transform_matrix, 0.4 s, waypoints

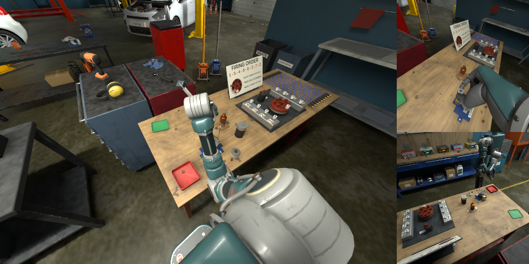R 467 -340 1127, 42 3 -90, 9 -100 1, 5, tips 16 32 124, 16 59 125, 7 45 63, -10 43 56, -22 42 51. Base. Head -38 50. Camera 114 -51 1553, 50 -39 -77, -62 -79 0
matrix: 0.901 0.089 0.425 0.467 0.083 -0.996 0.031 -0.340 0.426 0.008 -0.905 1.127; gripper: 0.005; thumb: 0.016 0.032 0.124; index: 0.016 0.059 0.125; middle: 0.007 0.045 0.063; ring: -0.010 0.043 0.056; little: -0.022 0.042 0.051
base: 0.000 0.000 0.000
head: -0.664 0.874

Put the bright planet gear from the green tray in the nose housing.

matrix: 0.907 -0.043 0.420 0.357 -0.034 -0.999 -0.028 -0.376 0.421 0.011 -0.907 1.032; gripper: 0.000; thumb: 0.017 0.042 0.122; index: 0.017 0.050 0.122; ring: -0.010 0.043 0.057; little: -0.022 0.041 0.052
head: -0.661 0.873
